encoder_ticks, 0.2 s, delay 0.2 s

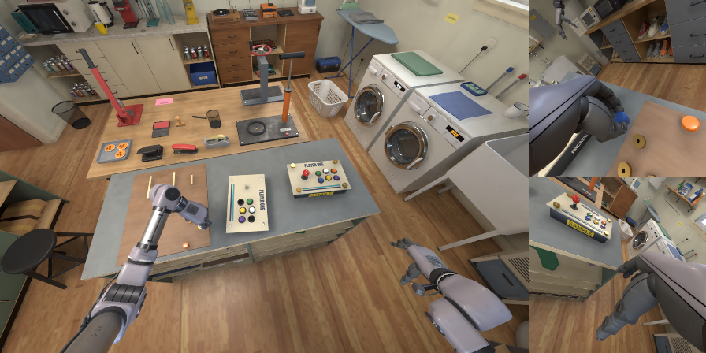R joints -30 65 126 28 -50 44, 399 -420 194, 0 0 -100, 100 0 0, 96, tips 15 -12 123, 26 105 124, 5 106 125, -16 106 122, -40 102 103. L joints 10 27 93 65 -104 -87, 410 333 89, -1 0 -100, 14 99 0, 16, tips 15 -31 124, 22 -64 125, 5 -62 125, -12 -42 56, -28 -40 51. Torso joints 775. Base. Head 11 57. Camera 228 14 855, 53 11 -84, 20 -98 0
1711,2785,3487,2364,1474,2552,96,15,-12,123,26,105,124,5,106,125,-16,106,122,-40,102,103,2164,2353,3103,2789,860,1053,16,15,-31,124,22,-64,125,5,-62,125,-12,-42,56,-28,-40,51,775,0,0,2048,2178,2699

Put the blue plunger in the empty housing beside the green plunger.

1710,2787,3487,2364,1476,2553,96,15,-12,123,26,105,124,5,106,125,-16,106,122,-40,102,103,2282,2212,3017,2643,864,1116,2,17,-48,119,21,-57,123,5,-54,122,-11,-41,56,-27,-40,51,775,0,0,2048,2177,2700
